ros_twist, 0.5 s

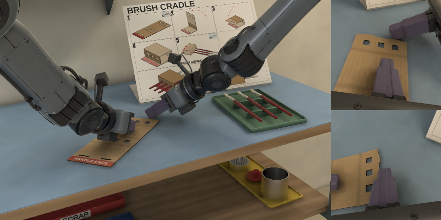R 443 -171 19, 75 37 -54, 40 -91 -8, 0. L 417 -78 21, 35 -79 -51, -91 -41 -1, 0. Base. Camera -332 447 413, 71 -61 -37, -67 -74 -8

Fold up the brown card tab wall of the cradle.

right_twist: {linear: {x: 0.000, y: 0.001, z: 0.028}, angular: {x: 0.57, y: 0.26, z: 0.00}}
right_gripper: {position: 0.000}
left_twist: {linear: {x: 0.000, y: 0.000, z: 0.000}, angular: {x: 0.00, y: 0.00, z: 0.00}}
left_gripper: {position: 0.000}
cmd_vel: {linear: {x: 0.000, y: 0.000}, angular: {z: 0.000}}
